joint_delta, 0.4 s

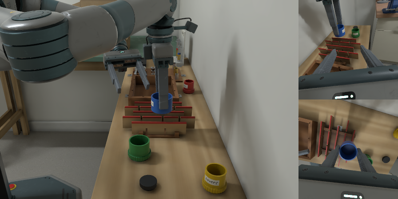R joints 87 66 -80 111 -91 96 -126, 551 -411 106, 4 -2 -100, -17 -99 1, 59. L joints 73 14 -91 110 -130 26 25, 498 -261 92, 8 -91 -41, -100 -9 0, 85. Torso joints 681. Base. Camera 338 -1086 427, 23 88 -41, 97 -25 0

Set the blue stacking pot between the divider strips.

R507468493616521498626497 L498470503472501504499500 B500500500
